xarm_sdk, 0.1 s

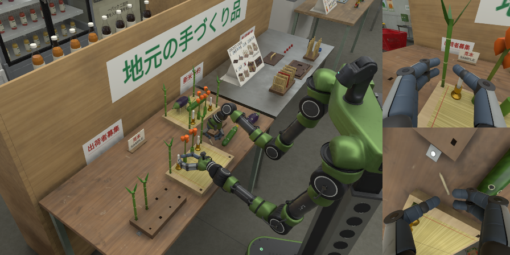R 540 -460 41, 4 2 -100, -97 -24 -4, 21, tips 0 -19 129, 12 18 131, -12 18 131. L 669 -144 152, 99 -11 -6, -11 -99 2, 24, tips 0 21 146, 12 -20 146, -12 -20 147. Base. Camera 466 1050 1372, 10 -76 -64, -99 -16 3
right.set_servo_cartesian([540.3, -460.4, 41.1, -177.8, 0.4, -76.2])
right.set_gripper_position(138)
right.move_thumb(0.0, -19.3, 129.5)
right.move_index(11.5, 18.4, 130.7)
right.move_middle(-11.5, 18.4, 130.7)
left.set_servo_cartesian([669.1, -143.8, 151.8, 161.0, -86.1, 12.5])
left.set_gripper_position(165)
left.move_thumb(0.0, 21.4, 145.8)
left.move_index(11.5, -20.0, 146.3)
left.move_middle(-11.5, -20.2, 146.7)
base.move(0.0, 0.0, 0.0)

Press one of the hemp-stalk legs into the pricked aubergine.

right.set_servo_cartesian([540.1, -460.4, 28.9, -177.8, 0.4, -76.2])
right.set_gripper_position(141)
right.move_thumb(0.0, -19.5, 129.6)
right.move_index(11.5, 18.7, 130.8)
right.move_middle(-11.5, 18.6, 130.9)
left.set_servo_cartesian([669.1, -143.9, 151.8, 161.0, -86.1, 12.4])
left.move_thumb(0.0, 21.5, 145.8)
left.move_index(11.5, -20.2, 146.3)
left.move_middle(-11.5, -20.6, 146.7)
base.move(0.0, 0.1, 0.0)
